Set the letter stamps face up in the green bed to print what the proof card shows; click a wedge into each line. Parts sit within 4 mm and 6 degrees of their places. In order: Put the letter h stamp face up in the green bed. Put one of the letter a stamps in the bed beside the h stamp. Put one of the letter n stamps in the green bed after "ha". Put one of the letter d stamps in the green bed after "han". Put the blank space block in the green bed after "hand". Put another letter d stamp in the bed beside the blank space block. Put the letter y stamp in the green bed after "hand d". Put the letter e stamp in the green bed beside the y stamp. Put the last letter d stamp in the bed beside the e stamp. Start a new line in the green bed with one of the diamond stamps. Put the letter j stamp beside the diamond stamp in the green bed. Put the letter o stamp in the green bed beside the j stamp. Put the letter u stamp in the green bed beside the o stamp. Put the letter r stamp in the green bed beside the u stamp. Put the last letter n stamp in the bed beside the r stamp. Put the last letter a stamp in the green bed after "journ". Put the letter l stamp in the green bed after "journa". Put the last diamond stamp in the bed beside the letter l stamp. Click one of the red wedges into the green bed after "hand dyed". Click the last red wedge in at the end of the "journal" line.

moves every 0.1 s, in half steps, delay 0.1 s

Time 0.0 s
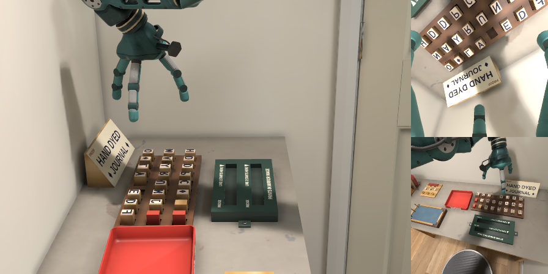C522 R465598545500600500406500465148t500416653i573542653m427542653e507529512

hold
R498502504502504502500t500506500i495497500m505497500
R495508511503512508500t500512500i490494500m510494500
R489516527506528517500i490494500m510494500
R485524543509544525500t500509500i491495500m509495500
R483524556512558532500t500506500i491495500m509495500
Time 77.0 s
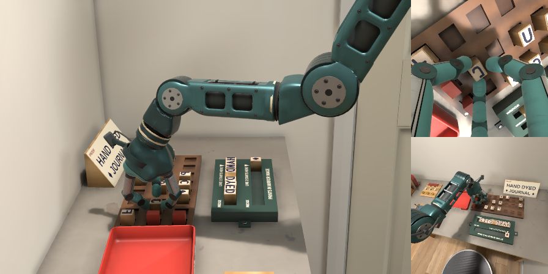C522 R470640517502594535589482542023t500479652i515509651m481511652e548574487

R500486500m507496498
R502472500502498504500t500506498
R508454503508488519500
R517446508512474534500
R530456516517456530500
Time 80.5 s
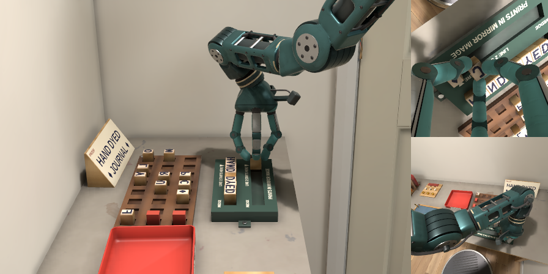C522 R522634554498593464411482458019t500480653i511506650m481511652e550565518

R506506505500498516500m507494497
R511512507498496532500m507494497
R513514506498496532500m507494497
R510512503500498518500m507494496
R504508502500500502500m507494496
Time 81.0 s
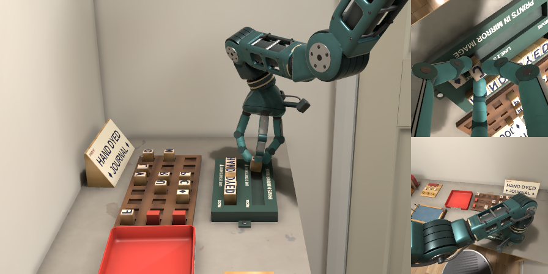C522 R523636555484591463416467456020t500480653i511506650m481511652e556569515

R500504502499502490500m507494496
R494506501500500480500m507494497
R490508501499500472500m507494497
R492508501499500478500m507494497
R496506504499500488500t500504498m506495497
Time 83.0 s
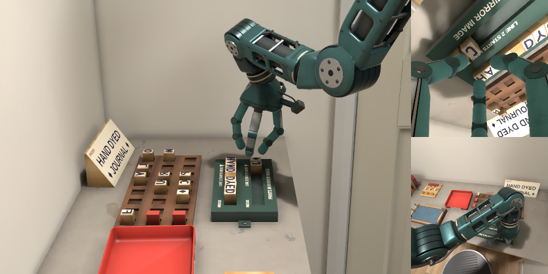C522 R519631558476597495407475474035t500474653i521512652m477513653e559574506

R448498514509586527500
R448500514499584526500
R448500516493582527500
R448500516489580527500
R450500514487580527500
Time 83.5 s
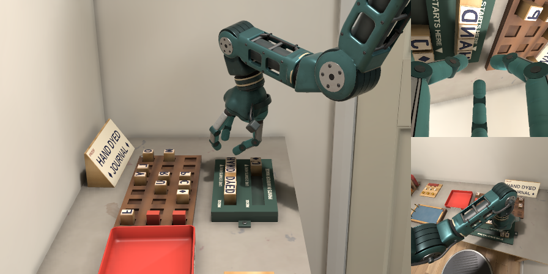C522 R505630562463589527420455540035t500474653i521512652m477513653e558574506

R450500514485580528500
R448500514485578528500
R448500516483578528500
R448502516481578526500
R448504516481578524500
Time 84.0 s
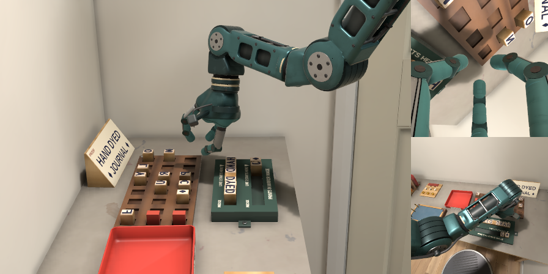C522 R492630566467585541479451584035t500474653i522512652m477513653e553570510

R450504514480572518500
R456504513479566510500
R466502512480550498500
R479504508479532488500
R487504507480522484500
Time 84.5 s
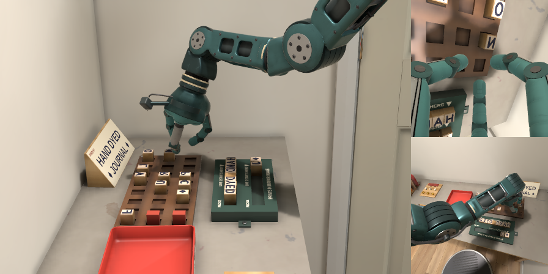C522 R480631570484589542538467586035t500474653i522512652m477513653e543562516

R494500503485512486500
hold
hold
R502500498500500500500
hold
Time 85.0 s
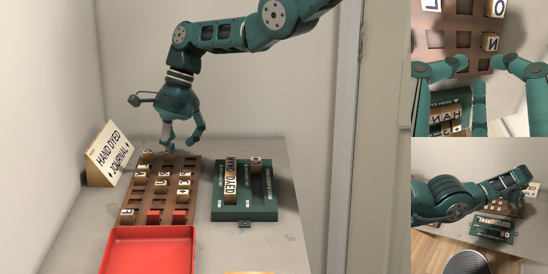C522 R479631571496594534544472585035t500474653i522512652m477513653e535551523

hold
hold
hold
Re504518496
R500498498e509534493
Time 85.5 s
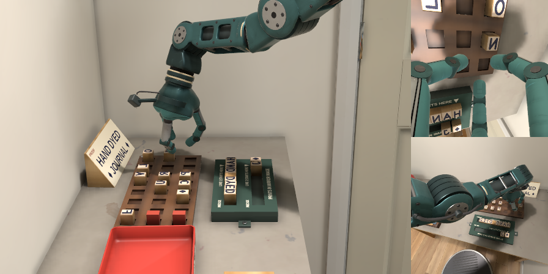C522 R479631571496594534544472585035t500474653i522512652m477513653e535551523

Re509544491
Re507544493
Re507548495
Re507548495
Re504546496
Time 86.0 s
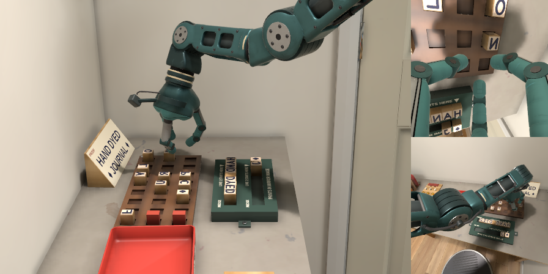C522 R479631570496594534544472585035t500474653i522512652m477513653e537561522

Re502542498
R500500500e502536500
R500502500e500530500
Re500522500
hold
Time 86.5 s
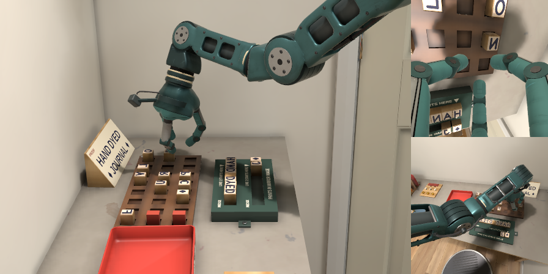C522 R479631570496594534544472585035t500474653i522512652m477513653e537572521

hold
hold
hold
R498500500500502500500
R491500505502508504500
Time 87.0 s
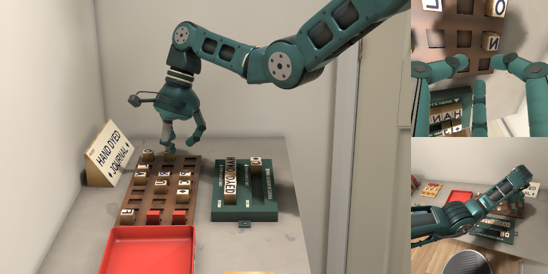C522 R479631570496594534544472585035t500474653i522512652m477513653e537573521

R479500510505518509500
R462502518510536515500
R445502526514552522500
R436504531515558526500
R436508531515556528500
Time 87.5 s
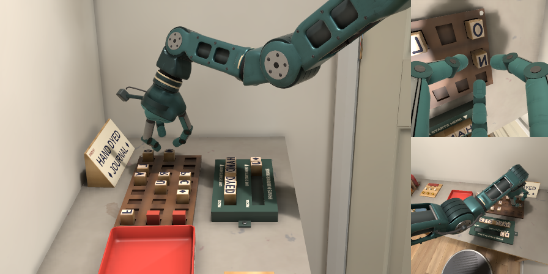C522 R470632575496591542570473566035t500474653i522512652m477513653e535572520

R451514523513542524500
R470518515510526517500
R487514509505514511500
hold
hold
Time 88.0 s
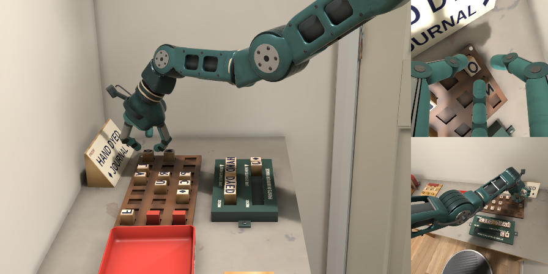C522 R460635580495587550589481541035t500474653i522512652m477513653e530569519

hold
R498512500
R498522502
R498522500
R500516500t500503500i498499500m503498500
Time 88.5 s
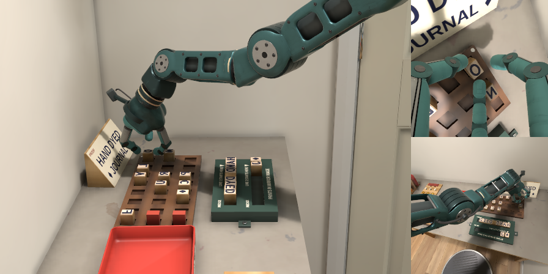C522 R460638580495586550589481541035t500474653i522512652m477513653e529567519

R500512498t500509500i493496500m508496500
R500506500t500505500i497499500m503498500
Rt500505498i494496497m506497497
R500502500t500505497i494497497m507496496
Rt500507497i493496497m509495496
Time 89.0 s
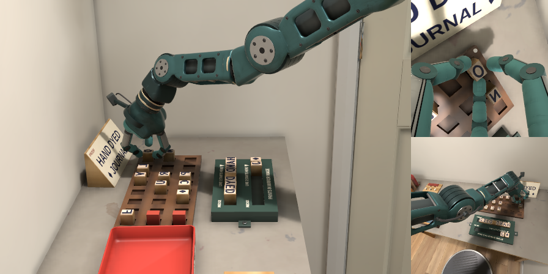C522 R460640580495586550589481541024t500479653i516509651m481511652e528565520

R500498500t500506498
R500486500
R502472498
R511458495
R523454489
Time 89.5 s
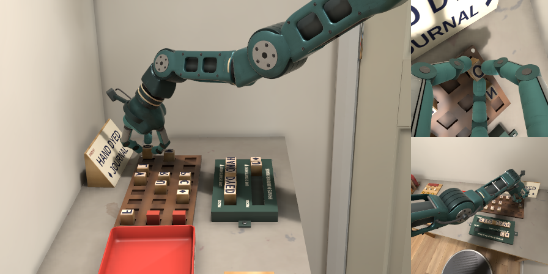C522 R460636580495586550589481541019t500479652i510506649m482511652e530567519

R545464479
R566480469
R585492459
R594498454
R598500453
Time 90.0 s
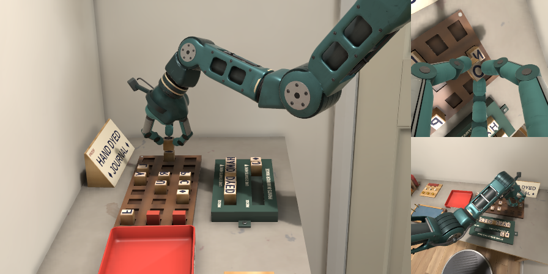C522 R476630572495586550589482541019t500479652i510506649m482511652e543583511

R598500455
R598502455
R598502453
R598502453
R596500453
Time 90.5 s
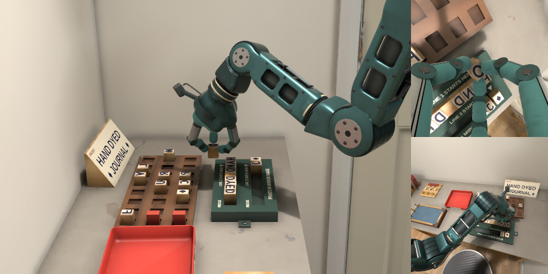C522 R501630560494586550589482541019t500479652i510506649m482511652e564596496

R589500458
R577502464
R555508474
R534514484
R515518494
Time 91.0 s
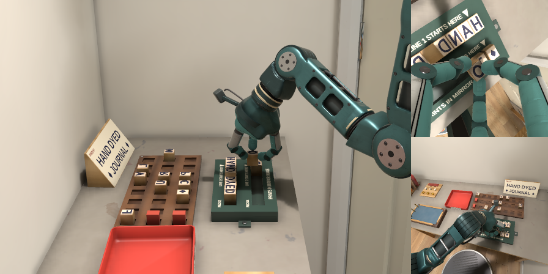C522 R521630551495586550589482541019t500479652i510506649m482511652e579601483

R504518498500500498500
R500512500
hold
hold
hold
R494506501502500484500
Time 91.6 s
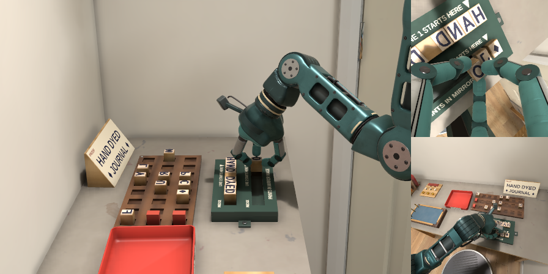C522 R522633550495586550589481541019t500479652i510506649m482511652e581601481

R492514501504498468500
R490514503501498470500
R494512503500498484500
R496506502500500500500
R500504500501500512500
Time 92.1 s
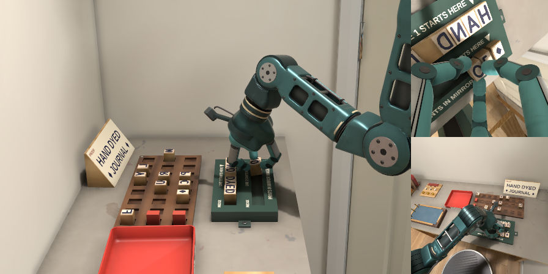C522 R521636551510585551584465542019t500479652i510506649m482511652e576600485

R506504499499500522500
R510508499501500528500
R508510503501500522500
R506510505
R501506506502500504500
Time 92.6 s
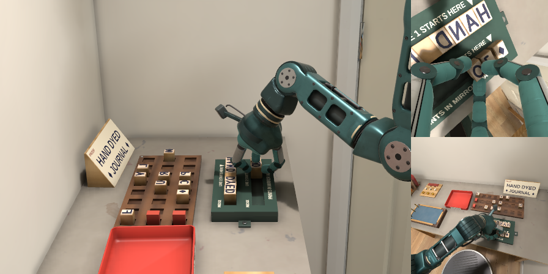C522 R522638551496586552588479542019t500479652i510506649m482511652e582601480

R499504506t500505498m505497498
R501502506500500500500t500502499m502499499
R501500506t500499500m499500500
R500500504t500498500i501501500
Rt500498500i502501500m499501500
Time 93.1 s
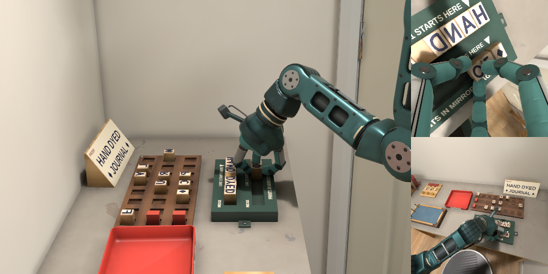C522 R522639553494585552589480542020t500479652i510506649m481511652e582601480

Rt500498500i503502500m498501500
R500496500t500497500i504502501m497502500
R500484500
R498472500i506503502m499501500
R490470497i507504502
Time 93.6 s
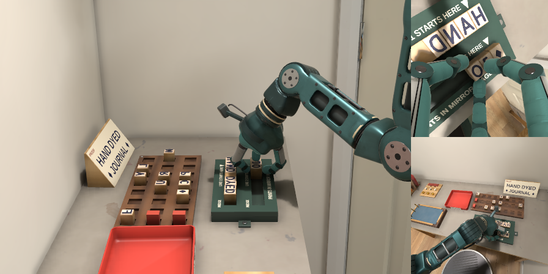C522 R522638553494585552589480542028t500475653i514508650m478513653e581601480

R477474493
R455482487498500498500i505503502
R436488481498502496500
R416494474
R406498473498502498500
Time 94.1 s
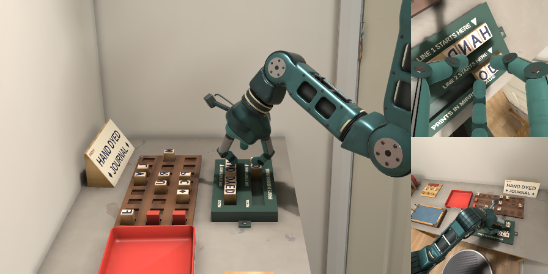C522 R514632550496586552589479541034t500474653i521512652m477513653e577600484

R403500471498500498500
R403500471498500496500
R403500471498500496500
R404500473498502498500
R414504474498502498500
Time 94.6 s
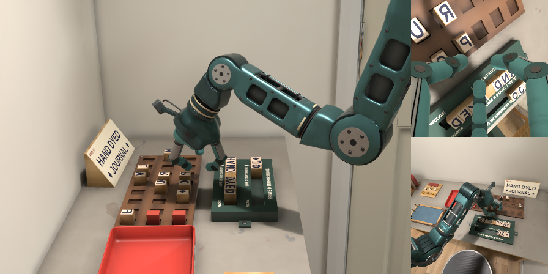C522 R489632543500586551588476541035t500474653i522513653m477513653e560597491

R426508477
R445514484
R467518490500500500500
R485512494
hold
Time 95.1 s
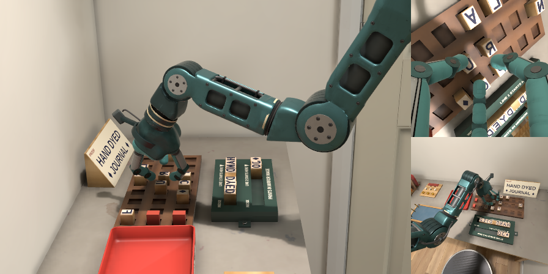C522 R472634538502586550588475539035t500474653i522513653m477513653e547591492

R500500500
hold
R502502500
R500512502
R498520502
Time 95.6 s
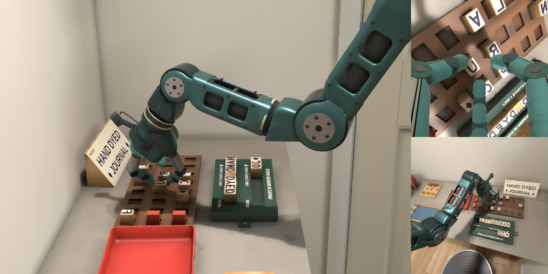C522 R471635537502586550588475540035t500474653i522513653m477513653e546591492

R498522502
R498518500t500503500i497498500m503498500
R500512500t500509500i492496500m508496500
R500508500t500505500i497498500m503498500
Rt500505498i494496497m506496497
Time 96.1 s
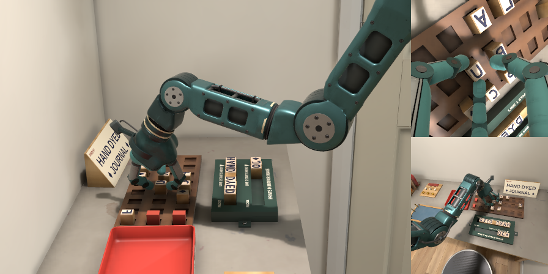C522 R471640538502586550588475539029t500477653i520511653m480512653e547591492

Rt500504497i494497496m508496496
Rt500506497i493496497m509495496
R500498498
R500486498
R502472500
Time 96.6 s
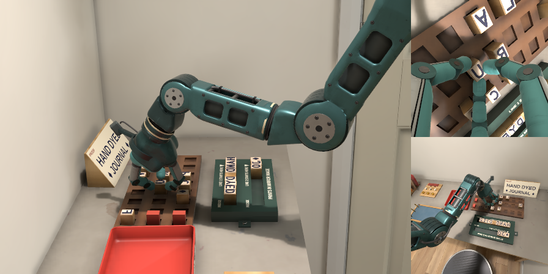C522 R471640538502586550588475540020t500479652i511506649m482511652e547591492

R510456503
R524452505
R545464507
R565480509
R583494512
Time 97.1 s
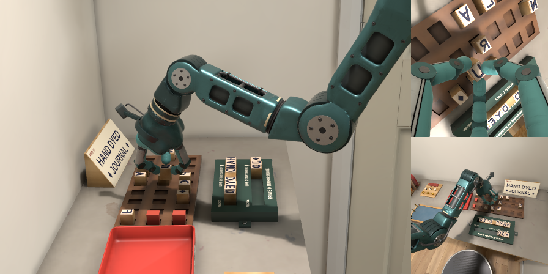C522 R475631539502586550588475540019t500479652i510506649m482511652e549593492

R593498513
R597500515
R597500515
R595500515
R595500515
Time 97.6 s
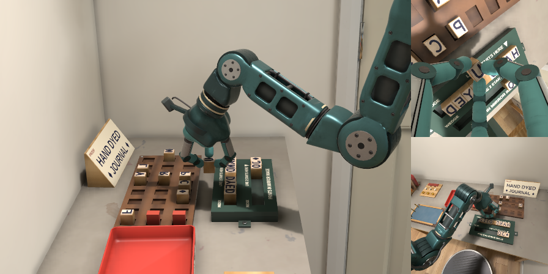C522 R499630542501587550588476540019t500479652i510506649m482511652e567599488

R587500514
R573502510
R553508508
R534514506
R516518502
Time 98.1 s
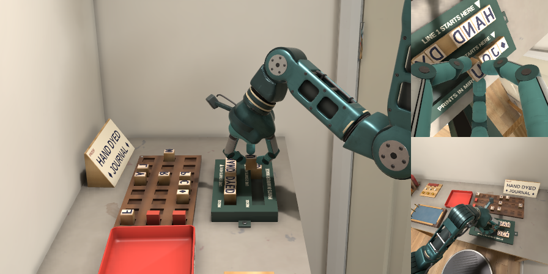C522 R520630545501587550588476540019t500479652i510506649m482511652e579601482

R506518501
R500512500
hold
hold
hold
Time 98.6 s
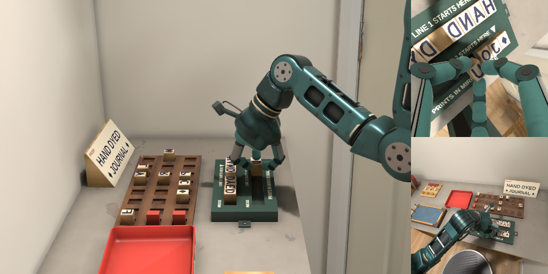C522 R522634545502586550588475540019t500479652i510506649m482511652e581601480

R495508506500500484500
R493514509499498470500
R491514509501498472500
R493512505500500484500
R498508502500500500500
